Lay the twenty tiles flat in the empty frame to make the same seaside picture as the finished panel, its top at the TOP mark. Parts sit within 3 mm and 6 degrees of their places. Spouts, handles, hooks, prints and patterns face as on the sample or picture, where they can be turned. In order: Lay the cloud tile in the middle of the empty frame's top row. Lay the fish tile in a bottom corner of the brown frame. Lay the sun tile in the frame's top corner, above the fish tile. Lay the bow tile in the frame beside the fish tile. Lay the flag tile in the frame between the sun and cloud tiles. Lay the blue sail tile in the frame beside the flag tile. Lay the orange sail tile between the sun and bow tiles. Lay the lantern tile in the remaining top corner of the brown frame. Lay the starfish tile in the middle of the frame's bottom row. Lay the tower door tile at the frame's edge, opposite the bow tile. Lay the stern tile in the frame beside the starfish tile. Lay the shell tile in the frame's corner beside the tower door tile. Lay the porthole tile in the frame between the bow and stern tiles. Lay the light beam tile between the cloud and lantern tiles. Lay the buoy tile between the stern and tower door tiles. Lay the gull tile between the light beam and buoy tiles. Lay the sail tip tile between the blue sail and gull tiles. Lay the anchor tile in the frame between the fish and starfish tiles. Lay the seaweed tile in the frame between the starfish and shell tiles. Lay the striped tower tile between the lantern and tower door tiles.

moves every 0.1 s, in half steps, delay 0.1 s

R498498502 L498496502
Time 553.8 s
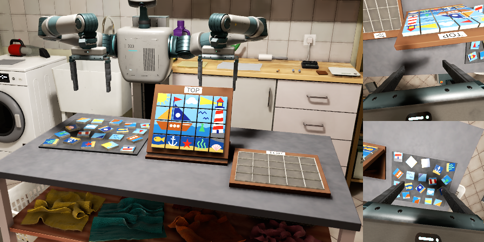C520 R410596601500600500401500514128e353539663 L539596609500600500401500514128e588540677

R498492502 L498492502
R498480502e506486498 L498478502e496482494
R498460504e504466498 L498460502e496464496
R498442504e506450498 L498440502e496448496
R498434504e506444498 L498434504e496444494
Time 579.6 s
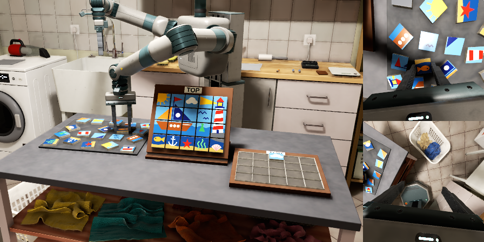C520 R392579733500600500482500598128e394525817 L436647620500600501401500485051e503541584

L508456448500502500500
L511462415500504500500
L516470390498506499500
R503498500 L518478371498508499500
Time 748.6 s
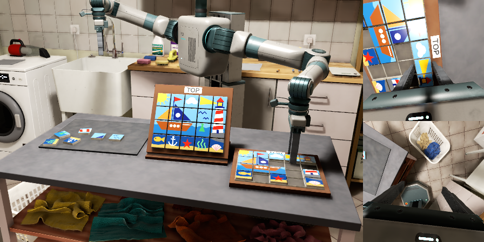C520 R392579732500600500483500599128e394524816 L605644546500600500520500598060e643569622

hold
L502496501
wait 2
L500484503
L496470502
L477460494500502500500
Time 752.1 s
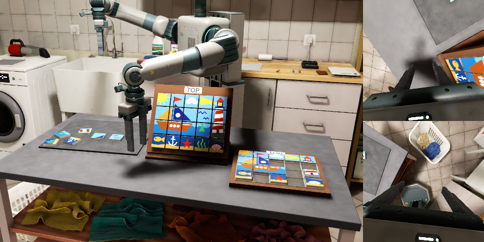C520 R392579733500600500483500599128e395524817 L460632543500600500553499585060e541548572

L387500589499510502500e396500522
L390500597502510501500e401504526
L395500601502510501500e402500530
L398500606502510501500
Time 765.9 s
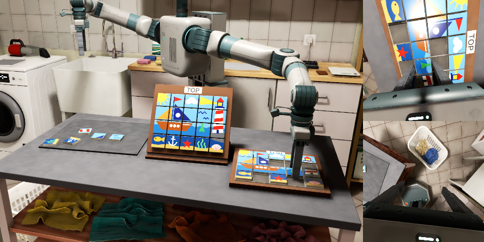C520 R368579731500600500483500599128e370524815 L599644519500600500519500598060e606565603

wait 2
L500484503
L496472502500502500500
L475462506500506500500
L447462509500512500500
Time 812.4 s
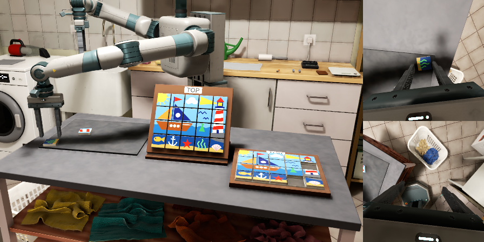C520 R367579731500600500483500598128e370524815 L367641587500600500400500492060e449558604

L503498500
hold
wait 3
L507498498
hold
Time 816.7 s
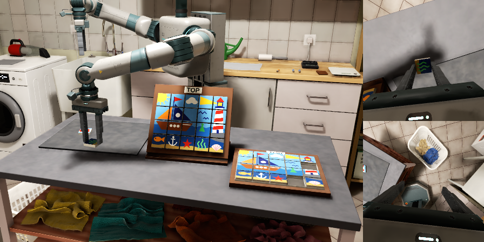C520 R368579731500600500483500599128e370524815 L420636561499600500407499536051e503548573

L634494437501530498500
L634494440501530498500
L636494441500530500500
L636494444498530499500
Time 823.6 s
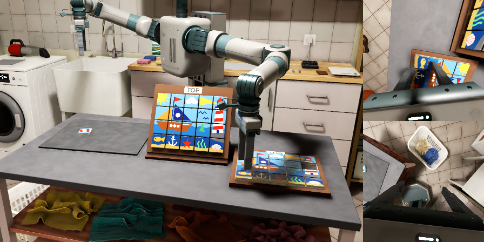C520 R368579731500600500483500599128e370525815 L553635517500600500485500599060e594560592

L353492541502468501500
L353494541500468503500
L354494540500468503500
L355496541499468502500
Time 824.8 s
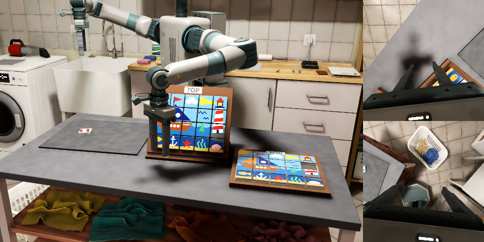C520 R368579731500600500483500599128e370524815 L481634536500600500435500576060e558552574

L366498573502468501500
L370498581502468501500
L378498590499468502500
L385500598499468502500
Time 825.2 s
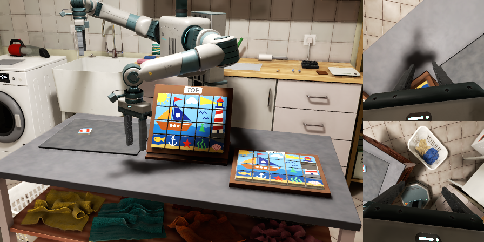C520 R368579731500600500483500599128e370524815 L458634548500600500422500563060e541549570

L391500605499468502500e402490499
L395502611502468501500e396488502
L399502614502468501500e395486507
L403502617502468501500
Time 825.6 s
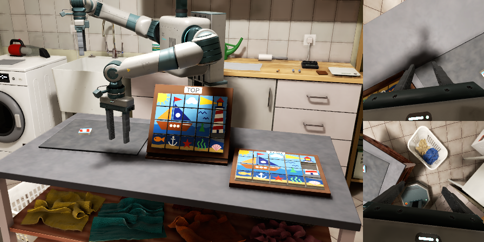C520 R368579731500600500483500599128e370524815 L440634564500600500412500548060e525548570

L406502619500468500500
L405502621500468500500
L404504618500468500500e386498525
L403506617502468501500e377500533
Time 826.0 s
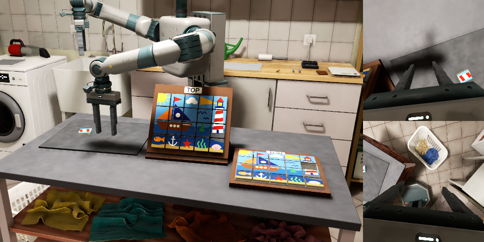C520 R368579731500600500483500599128e370525815 L424635583501600499405501531060e508546572

L401508616500468503500e381500538
L401510616500466503500e377504546
L404512612500466503500e378510551
L411512603502468501500e389508553
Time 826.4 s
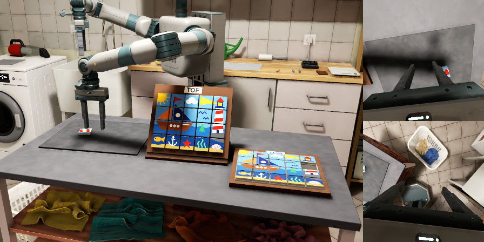C520 R368579731500600500483500599128e370524815 L408637602500600499401500513060e489546577

L425516589502470501500e405516550
L444516565500474500500e427518541
L462518544499478502500e448518530
L480512525e471514518
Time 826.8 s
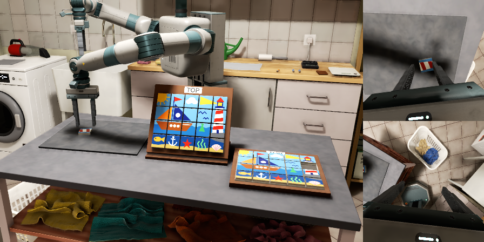C520 R367579731500600500483500599128e370524815 L396640616501600500400501496060e473548585

Le485508509
hold
L502498501
hold
hold
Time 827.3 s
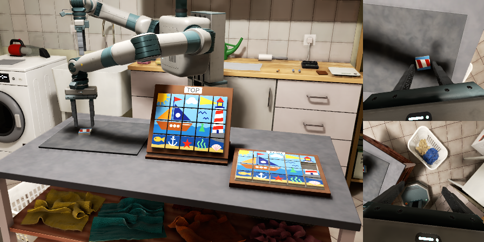C520 R368579731500600500483500599128e370524815 L394641618500600499400500492060e469549587

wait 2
L505498497
hold
L505498497
hold
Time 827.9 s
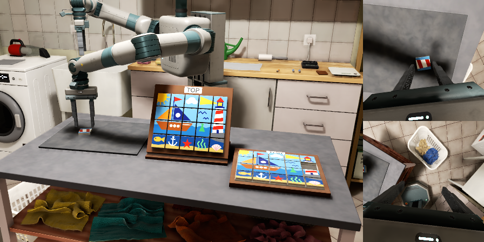C520 R367579731500600500483500599128e370524815 L394641618500600499400500492060e469549587

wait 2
L501508498
L502518497500498500500
L502526497
L501526498
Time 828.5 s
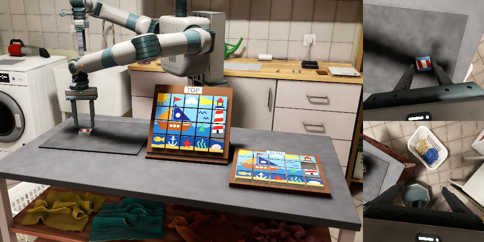C520 R367579731500600500483500599128e370524815 L394642618500600499400500492060e470549587

L503522500
L502516501
hold
hold
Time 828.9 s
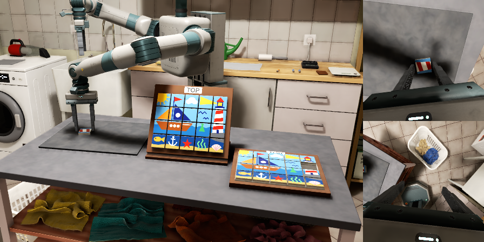C520 R367579731500600500483500599128e370524815 L394646617500600499400500492060e469552587

L503500500
L503498500500500500484
hold
L503498500
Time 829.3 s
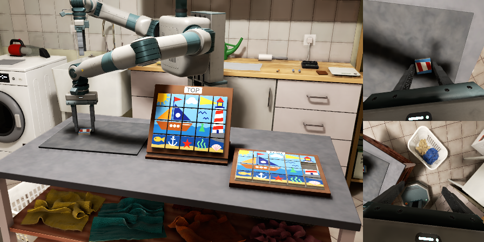C520 R367579731500600500483500599128e370524815 L394647617500600499400500492060e469552587

hold
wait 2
L503482500500500500504
L505468497
L518458481502506501500e520478488
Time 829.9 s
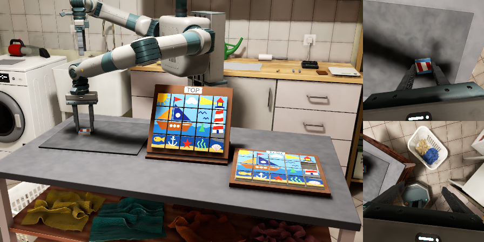C520 R367579731500600500483500599128e370524815 L394647617500600499400500492051e469552587

L537460460502512501500e539476477
L558466433500520500500
L575474414500524500500
L587480400500528500500
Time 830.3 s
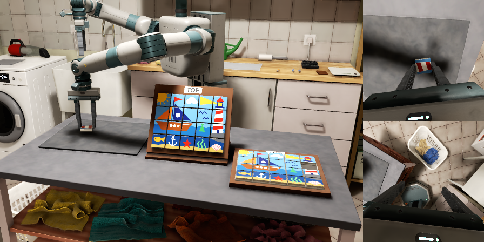C520 R367579731500600500483500599128e370524815 L400640610500600500400500499051e475548584

L594484394500528500500e602496455
L597486390500530500500e606498459
L597486390500530500500e607496465
L596488388500530497500e602502471
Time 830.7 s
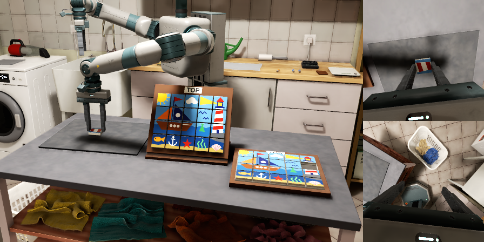C520 R368579731500600500483500599128e370525815 L414637593499600500401499515051e493547576

L595490386498528499500e597500477
L595492386498528499500
L595492386500528500500
L595492389500530500500
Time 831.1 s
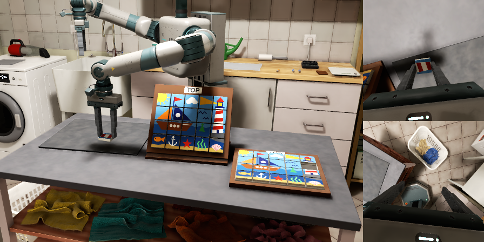C520 R368579731500600500483500599128e370525815 L430636574499600500405499531051e511547571

L597492390500530500500
L600494393498530499500e582506496
L605494397498530499500e580502499
L611494404498530499500
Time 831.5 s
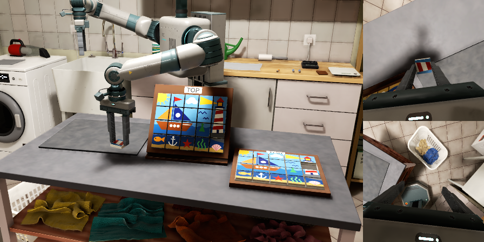C520 R368579731500600500483500598128e370525815 L445635556499600501412499547051e526549570

L618494412498528499500
L625494423498528499500
L630494432498528499500
L634496443500530500500
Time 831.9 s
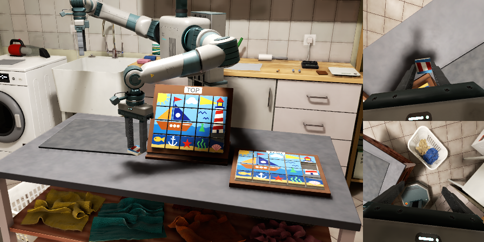C520 R368579731500600500483500599128e370524815 L465635542500600500420500560051e541550570

L640496452500530500500
L641496461500530500500
L643496468498530499500
L644496473498530499500
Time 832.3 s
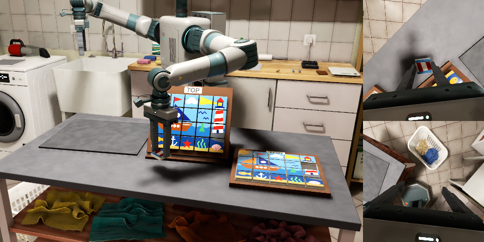C520 R368579731500600500483500599128e370524815 L484635534499600501430499572051e559553574

L645496477498530499500
L647496478500528500500
L647498481500528500500
L646498483500528500500e583520550
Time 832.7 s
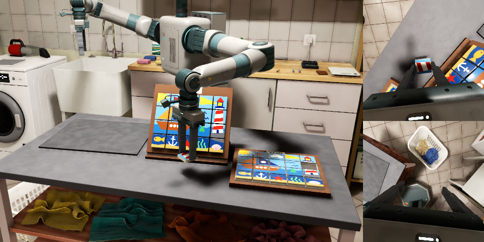C520 R368579731500600500483500599128e370524815 L511635529499600500445500584051e576556580

L646498486498530499500e578524549
L647498488498530499500e574528551
L648498490500530497500
L649498493500528500500
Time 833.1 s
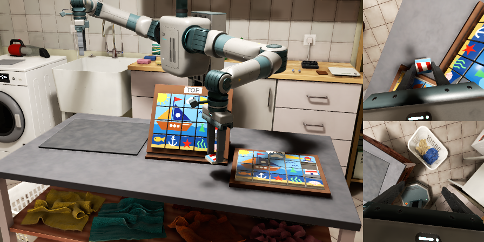C520 R368579731500600500483500599128e370525815 L535635526499600500460500592051e590559589

L649500495500528500500
L648500500500530500500
L647500504498530499500e553514549
L647500507500530497500e549516551
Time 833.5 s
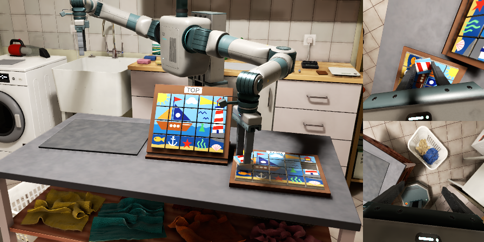C520 R368579731500600500483500599128e370524815 L559635525499600501475499597051e601562598

L648500510498528499500e546516549
L647500511498530499500e541510545
L647502514498530499500e538510545
L646504516498530499500
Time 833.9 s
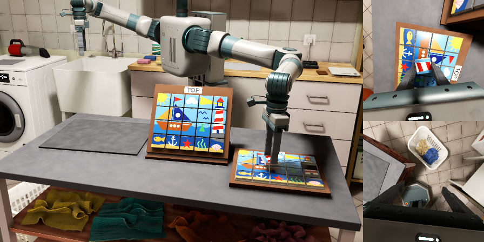C520 R368579731500600500483500598128e370525815 L583636526499600500492500600051e609565606

L644506517500528500500
L633506516501528498500
L615506512500528497500
L587508510500526497500
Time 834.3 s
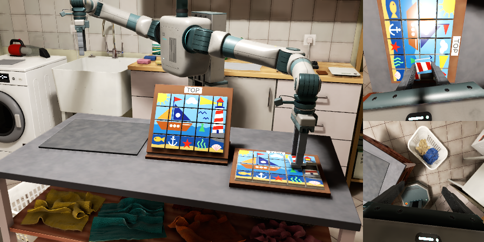C520 R368579731500600500483500599128e370525815 L606637529499600501508499600051e614566612

L561510507498520499500
L535506504498512499500
L518502504
hold
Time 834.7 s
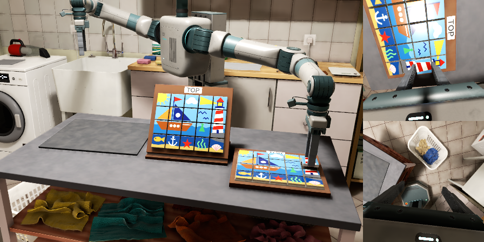C520 R368579731500600500483500599128e370525815 L616639529500600500519500598051e615565614

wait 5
L499496504
hold
L499496504
hold
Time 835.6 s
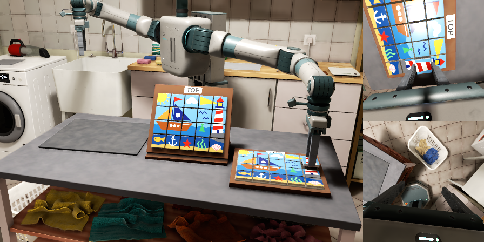C520 R368579731500600500483500598128e370525815 L616639530500600500519500598051e615565615

hold
L500504503
L500510503500502500500
L500516503
L499516502
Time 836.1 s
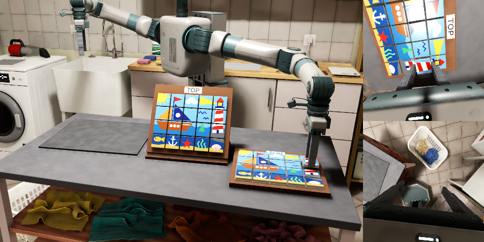C520 R368579731500600500483500599128e370525815 L616640530500600500520500598051e615566615

L500514503
L500510503
L500506503
L500502503500500500510
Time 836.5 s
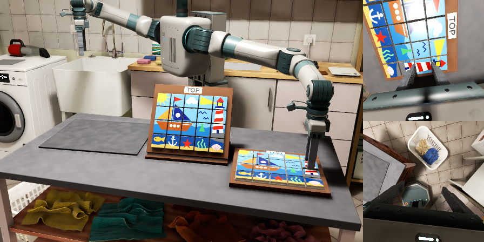C520 R368579731500600500483500599128e370525815 L616643530500600500520500598051e615566614

L500500503500500500509
hold
hold
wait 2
L502484501
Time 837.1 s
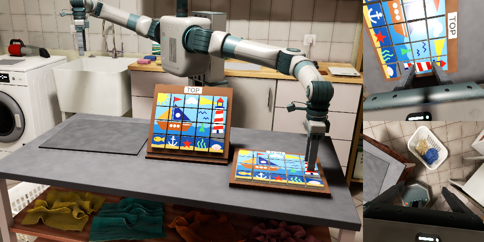C520 R368579731500600500483500599128e370525815 L616643530500600500520500598060e615567614

L500468503500500500540e500500500
L493446502500506500500e502492501
L479428504500512500500e503484502
L453418501500520500500
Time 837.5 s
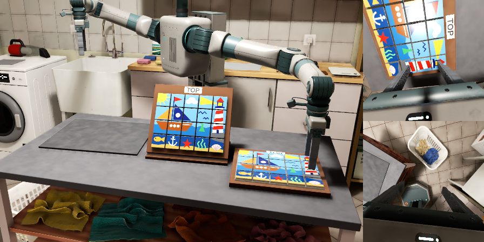C520 R368579731500600500483500598128e370524815 L615638530500600500521500598101e615566614

L428414501500526500500
L400422500500530500500
L382432501500530500500
L369442501500532500500
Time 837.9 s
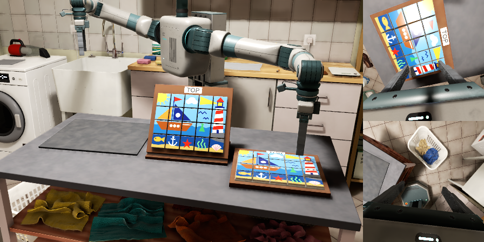C520 R368579731500600500483500599128e370525815 L603625530500600500535500594100e615562614

L362450501500532503500
L359460501500532503500e467496458
L358466502502530501500
L359470501500530500500
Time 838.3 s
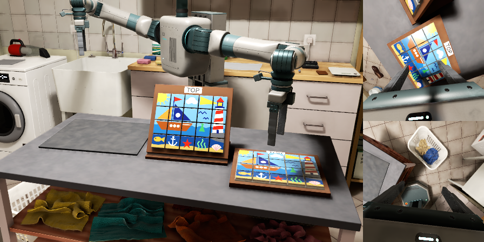C520 R368579731500600500483500599128e370524815 L581617529500600500551500586100e612559609

L356474501500530500500
L356476501502532501500
L356480501502532501500
L356482501500532503500e430490437
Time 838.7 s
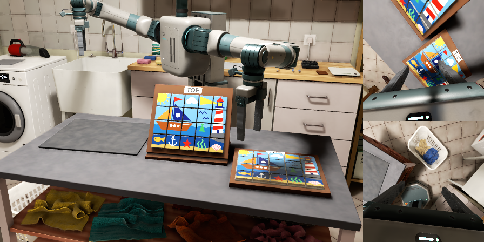C520 R368579731500600500483500599128e370524815 L557614529501600500565499576100e604558601

L355486500499530502500e427494440
L355486500499530502500
L356488501500532500500
L369490501500532500500
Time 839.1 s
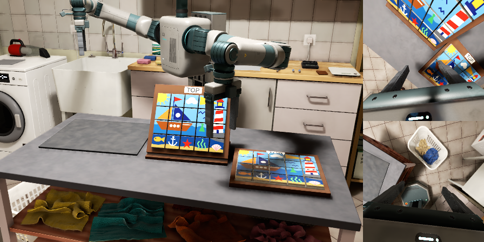C520 R368579731500600500483500599128e370525815 L534612528500600500578500563100e593556591

L386494502502530501500
L413496503500526503500
L439496503499520502500
L465496503499512502500
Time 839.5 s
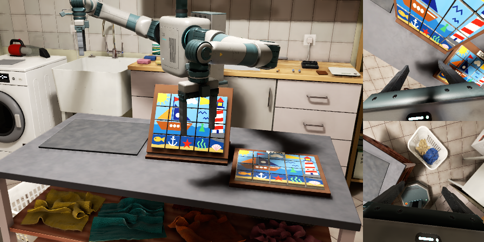C520 R368579731500600500483500599128e370525815 L515611528500600501587499549100e580554583

hold
hold
hold
hold
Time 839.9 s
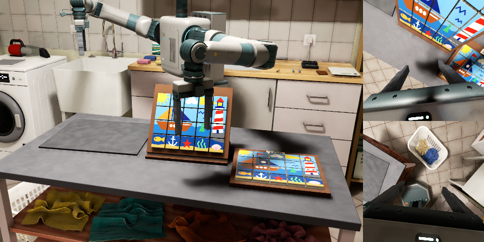C520 R368579731500600500483500598128e370525815 L512611528500600500589500546100e578554581

hold
hold
hold
hold
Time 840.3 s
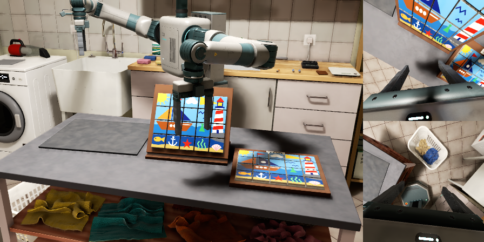C520 R368579731500600500483500599128e370525815 L512611528500600500589500546100e578554581

hold
hold
hold
hold
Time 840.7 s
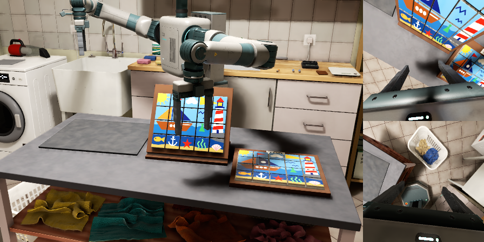C520 R368579731500600500483500599128e370525815 L512611528500600500589500546100e578554581

done
